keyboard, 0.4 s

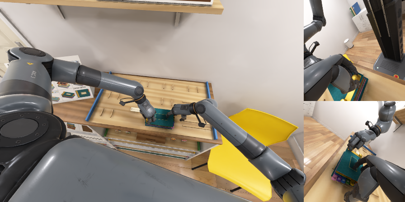R 142 647 311, -14 99 5, -94 -15 30, 47, tips 17 3 123, 27 89 124, 6 44 75, -13 40 67. L -27 635 295, 0 100 0, -74 0 67, 14, tips 17 -33 123, 25 -62 124, 6 -63 124, -14 -43 56. Base. Head 19 56. Camera 705, 0 83 56, 100 0 0

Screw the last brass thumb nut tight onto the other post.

R> x2 L> w1 e40 x13
